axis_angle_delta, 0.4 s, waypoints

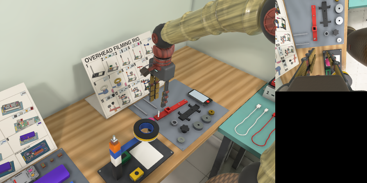R 495 -95 170, 0 2 -100, -100 6 0, 43. Base. Camera 32 440 795, 57 -52 -64, -67 -74 0

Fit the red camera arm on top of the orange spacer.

position: 3.0 -11.1 -11.0; rotation: -0.43 -0.10 -0.90 1.5
base: 0.0 0.0 0.0
